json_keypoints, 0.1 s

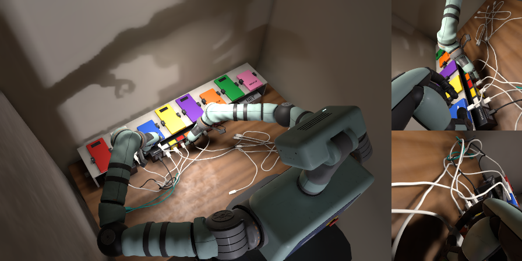R 518 22 830, 20 3 -98, -6 100 1, 5, tips 16 27 91, 15 51 92, 5 38 53. L 472 229 1043, 9 2 -100, -26 97 0, 9, tips 15 -24 90, 14 -55 92, 5 -36 62. Base. Camera -85 446 2074, 44 -32 -84, -56 -83 2
{"right": {"points": [494.0, 18.8, 947.1, 519.1, 9.6, 829.5, 517.6, 34.2, 829.8], "thumb": [16.3, 27.4, 90.7], "index": [15.1, 51.2, 92.1], "middle": [5.3, 38.1, 52.6]}, "left": {"points": [461.4, 226.5, 1162.4, 468.2, 242.9, 1042.8, 475.7, 214.5, 1042.9], "thumb": [14.6, -23.7, 90.4], "index": [14.4, -55.2, 91.8], "middle": [5.5, -36.2, 62.5]}, "base": [0.0, 0.0, 0.000]}

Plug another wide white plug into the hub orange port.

{"right": {"points": [499.8, 17.4, 945.7, 524.7, 10.5, 828.1, 523.5, 30.4, 828.3], "thumb": [18.2, 52.7, 72.5], "index": [21.4, 27.0, 72.0], "middle": [5.3, 38.1, 52.5]}, "left": {"points": [462.3, 226.1, 1162.1, 468.9, 242.4, 1042.5, 476.4, 214.2, 1042.6], "thumb": [14.6, -23.3, 90.7], "index": [14.2, -54.9, 91.7], "middle": [5.5, -36.2, 62.7]}, "base": [0.1, 0.0, 0.000]}
